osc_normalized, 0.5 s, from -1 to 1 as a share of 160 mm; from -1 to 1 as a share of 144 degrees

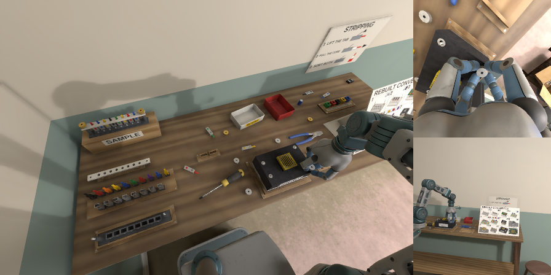R 422 314 106, 0 0 -100, -16 -99 0, 22, tips 0 -21 158, 20 0 158, 0 20 158, -21 0 158. Base. Head 70 58. Camera -36 228 696, 18 50 -85, 94 -34 0

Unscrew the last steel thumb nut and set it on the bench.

[0.001, -0.003, -0.001, -0.001, -0.001, 0.443, 0.97, 0.000, 0.164, -0.094, -0.214, 0.000, -0.154, 0.000, -0.215, -0.154, 0.212, 0.000, -0.146, 0.000, 0.000, 0.000, 0.000, 0.000]
